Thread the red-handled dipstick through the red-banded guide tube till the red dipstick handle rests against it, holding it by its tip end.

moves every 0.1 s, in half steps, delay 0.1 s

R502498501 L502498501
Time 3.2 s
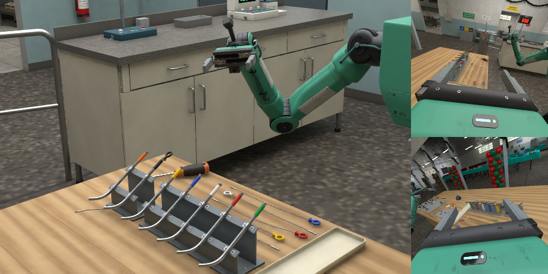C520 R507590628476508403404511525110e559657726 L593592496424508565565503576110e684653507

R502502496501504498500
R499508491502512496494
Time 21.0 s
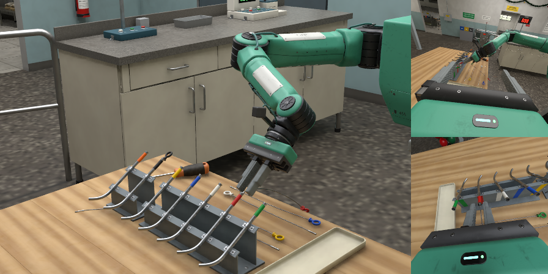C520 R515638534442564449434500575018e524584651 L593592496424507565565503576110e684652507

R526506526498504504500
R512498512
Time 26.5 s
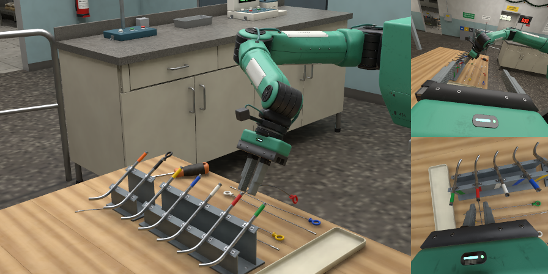C520 R515639535462586465432500573019e526580646 L594592496424507565565503576110e684653507

R536502537481502520500
R541502542476502525500e486500538
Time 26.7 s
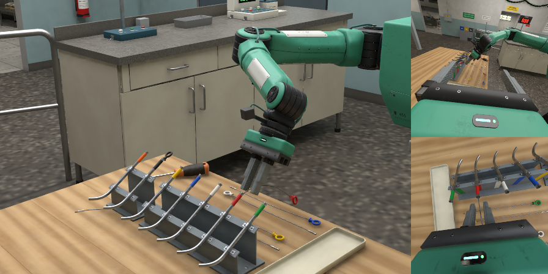C520 R518639537458582461432500573019e526580648 L593592496424507565565503576110e684653507

R535502535476500525495e490506528
R526502526476500525500e493512521
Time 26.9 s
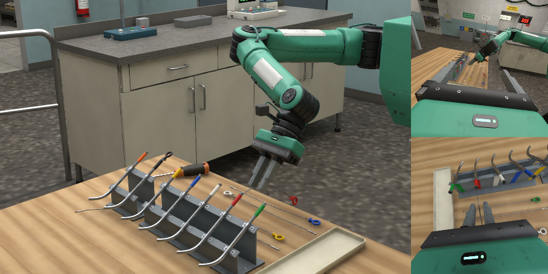C520 R522639541450574455433500574019e524580653 L594592496424507565565503576110e684653507

R518504519480500522500
R509498510487500514500
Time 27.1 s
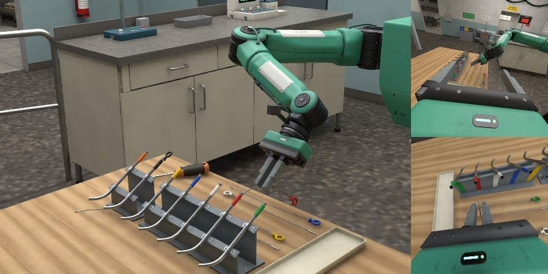C520 R524640543444565449433500574014e523581656 L594592496424507565565503576110e684653507

hold
R501498503
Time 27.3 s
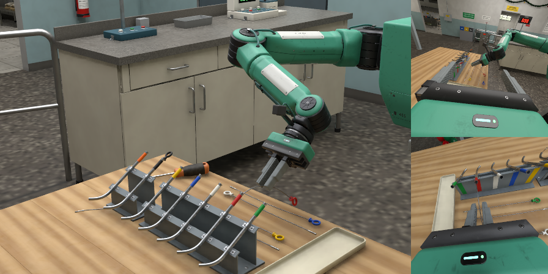C520 R525640544441561446433500574014e523582657 L593592496424507565565503576110e683653507

R502500501500500500487
hold
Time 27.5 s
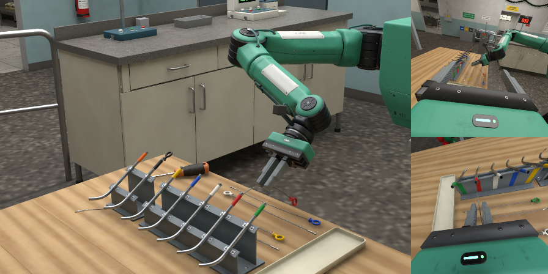C520 R525640544441561447433500574014e523582657 L594592496424507565565503576110e683653507

R501498503
hold
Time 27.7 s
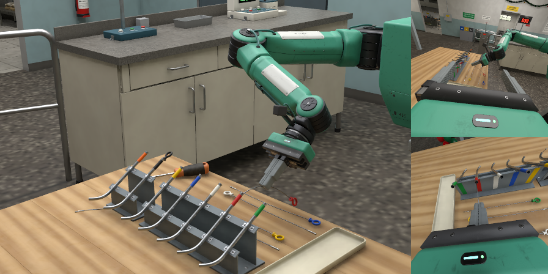C520 R525640544441561447433500574000e523583657 L593592496424507565565503576110e684653507

R499496502501500498500
R490494493508500491500
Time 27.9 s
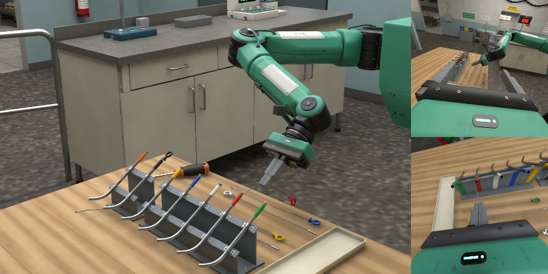C520 R525640544441561447433500574000e523582657 L594592496424507565565503576110e684653507

R482490486517500481500
R477488482521500476500
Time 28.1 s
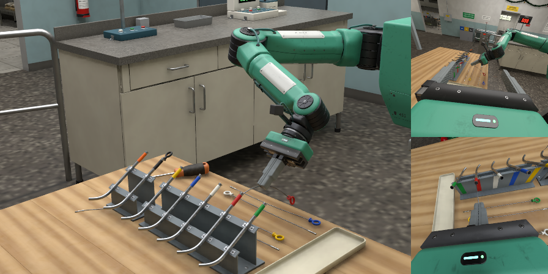C520 R523639543444566449433500574000e523582656 L594592496424507565565503576110e684653507

R477490482521498476500
R478494480520498478500
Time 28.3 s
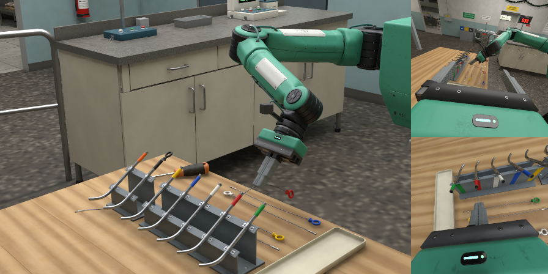C520 R521638540451575455433500574000e524579654 L594592496424507565565503576110e684653507

R476496481519500480500
R476498481519500480500
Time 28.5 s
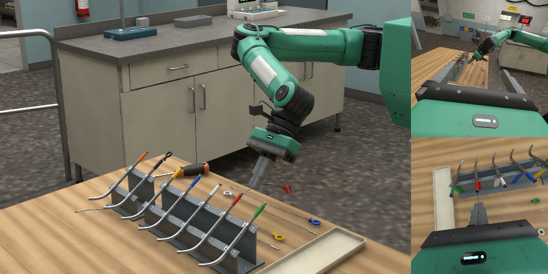C520 R518638538457581461432500573000e525578651 L594592496424507565565503576110e684653507

R479500482516500483518
R489502491509500489500e510500476
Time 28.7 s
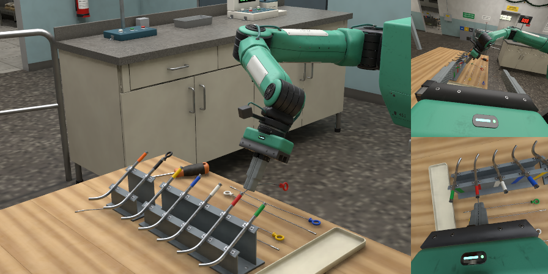C520 R516638536464587467432500573001e526578647 L594592496424507565565503576110e684653507

hold
hold
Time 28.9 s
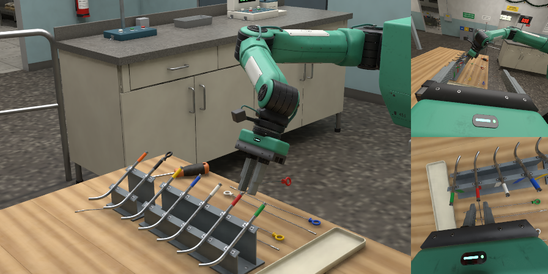C520 R515639534467589469432500573018e527578645 L593592496424507565565503576110e684653507

hold
R499498502
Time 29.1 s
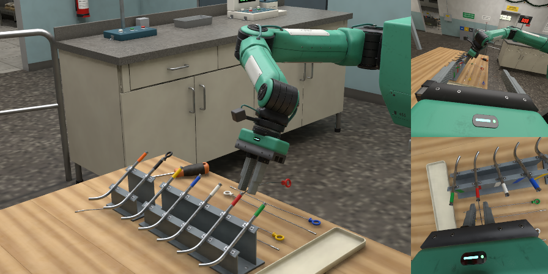C520 R515638535467589469432500573018e527578645 L594592496424507565565503576110e684653507

hold
hold
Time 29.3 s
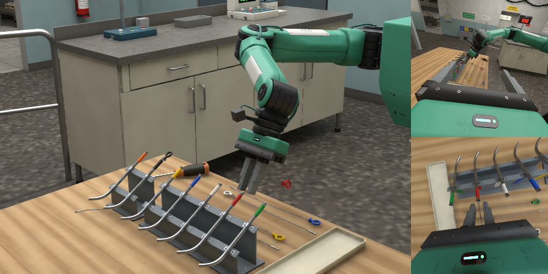C520 R515638535467589469432500573018e527578645 L594592496424507565565503576110e684653507

hold
hold
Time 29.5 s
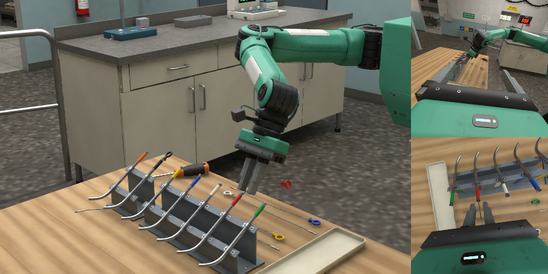C520 R515638534467589469432500573018e527578644 L594592496424507565565503576110e684653507

R520500519492498508500
R537502536484496517500
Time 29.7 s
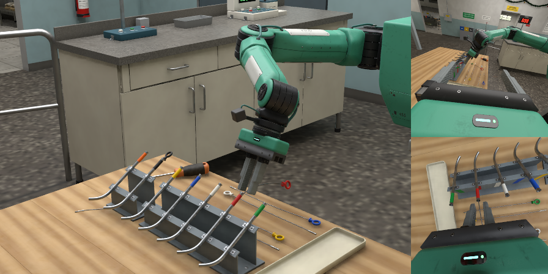C520 R515638535466589468432500573018e527578644 L594592496424507565565503576110e684653507

R541500542481494520500
R533498534481494518496
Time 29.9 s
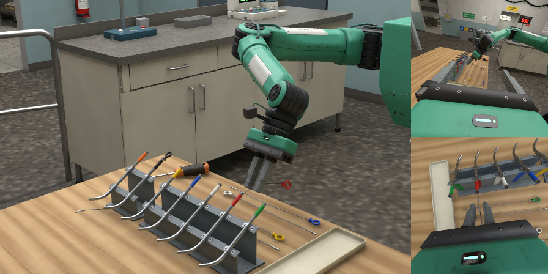C520 R520639539460583462431500572018e525577649 L594592496424507565565503576110e684653507

R525500524481496518500
R519500517482496516500
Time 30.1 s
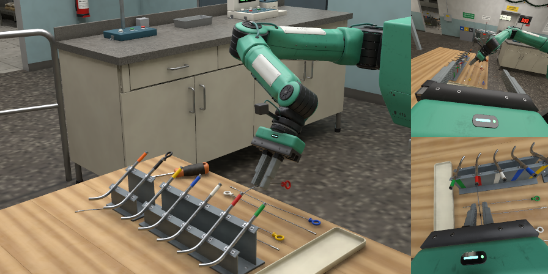C520 R523639542455578455429500571014e524577654 L594592496424507565565503576110e684653507

R510500511489496510500
hold
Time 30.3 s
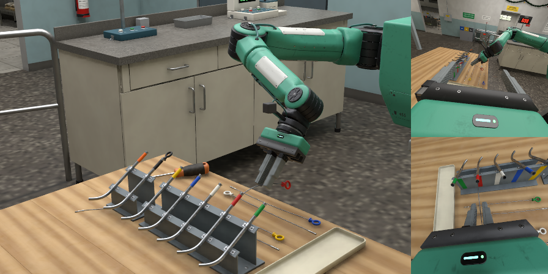C520 R525639543452572450428500570014e523578657 L594592496424507565565503576110e684653507

hold
R502498501500500500486
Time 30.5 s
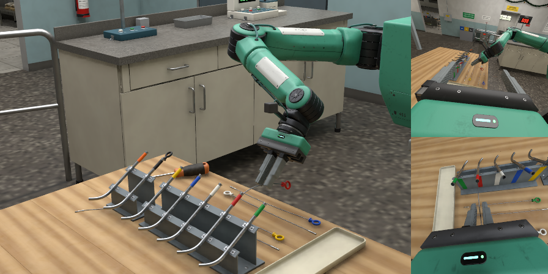C520 R525639544451571450428500569014e523579658 L593592496424507565565503576110e684653507

hold
R501498503
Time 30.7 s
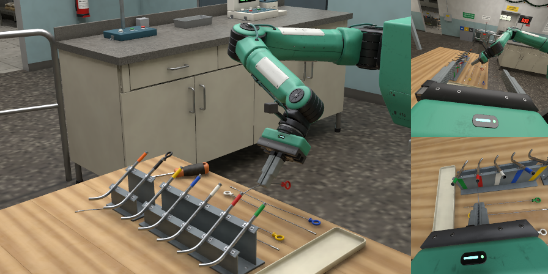C520 R525639544451571450428500569000e523579658 L593592496424507565565503576110e684653507

hold
R499498502501502498500
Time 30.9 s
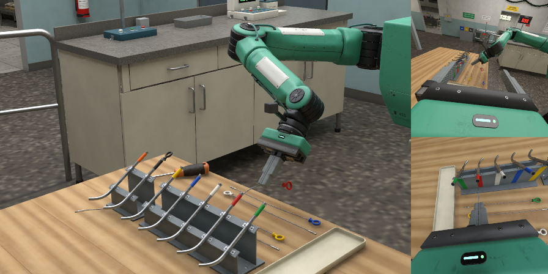C520 R525639544451571450428500569000e523579658 L594592496424507565565503576110e684653507

R492494494508504491500
R482490486518504484500
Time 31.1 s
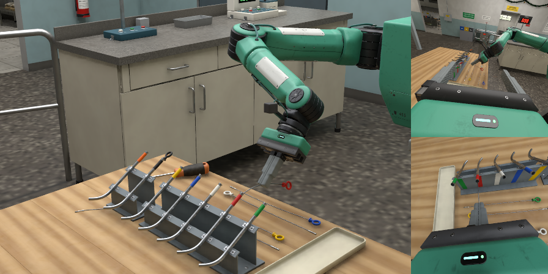C520 R524639543452573451429500570000e523579658 L594592496424507565565503576110e684653507

R477488482521504481500
R478490480520504478500
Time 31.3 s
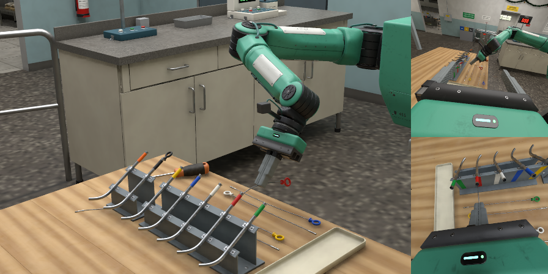C520 R522638541456579457430500571000e524577655 L594592496424507565565503576110e684653507

R477492482520504478500e516494459
R479496482520504478500e519496451
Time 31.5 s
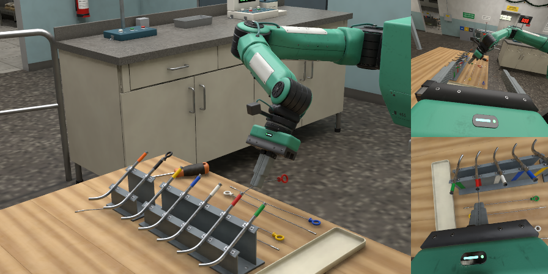C520 R520637539463586464431500572000e525576651 L594592496424507565565503576110e684653507

R479500482519504480500e520508450
R480504485519504482518
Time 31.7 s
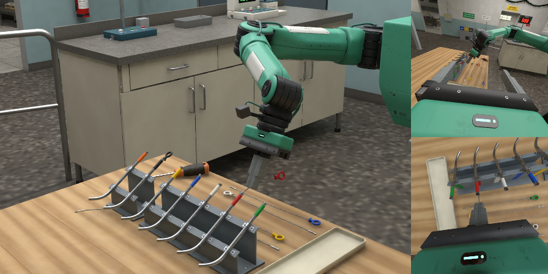C520 R517637537470591471432500573000e527575646 L594592496424507565565503576110e684653507

R488502493512502488500
hold
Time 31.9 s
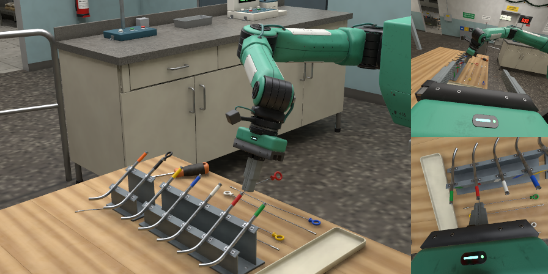C520 R515638535475594478433500574000e529577641 L594592496424507565565503576110e684653507

hold
hold
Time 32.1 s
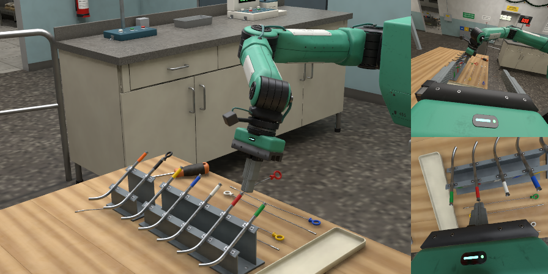C520 R515638535476595479432500574000e529577640 L593592496424507565565503576110e684653507

R499498502
hold
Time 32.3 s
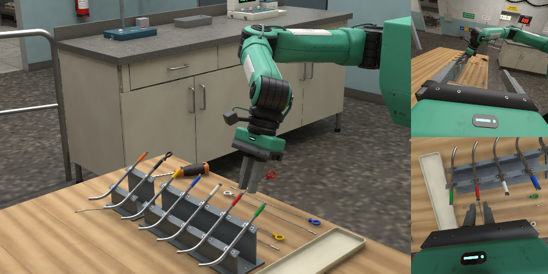C520 R515638535476595478432500574018e529577640 L594592496424507565565503576110e684653507

hold
hold
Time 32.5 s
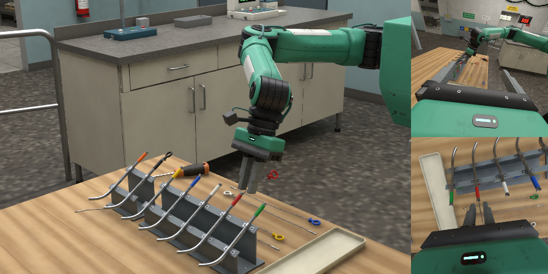C520 R515638535476595478432500574018e529577640 L594592496424507565565503576110e684653507

hold
hold
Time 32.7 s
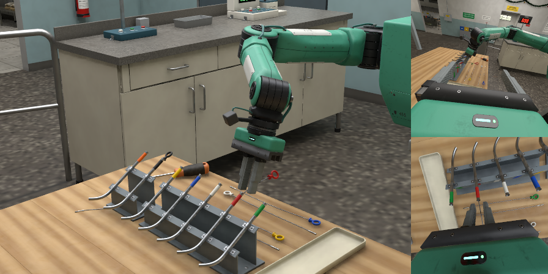C520 R515638535476595478432500574018e529577640 L594592496424507565565503576110e684653507

R524490526496496505500
R544484545490492509496
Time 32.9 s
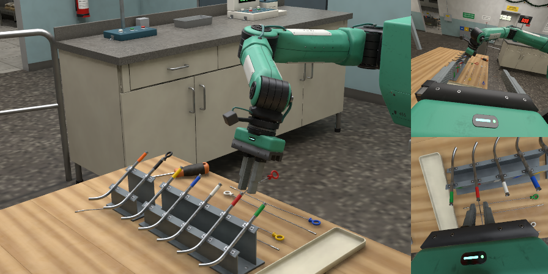C520 R516638535476595478432500574018e529577640 L594592496424507565565503576110e684653507

R543482547489492510500
R529486534492492509500
